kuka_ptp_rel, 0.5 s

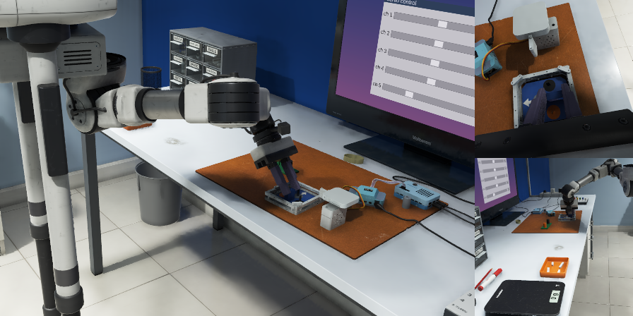R joints 66 104 -103 127 -114 99 135, 659 -168 795, 17 -61 -77, -96 -28 1, 27. Torso joints 519. Base. Camera -45 -1137 1384, 45 80 -40, 88 -47 5

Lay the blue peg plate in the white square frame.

PTP_REL {A1 -0.22, A2 -0.14, A3 -0.39, A4 -0.03, A5 -0.45, A6 0.05, A7 0.33}
GRIP(40.7)
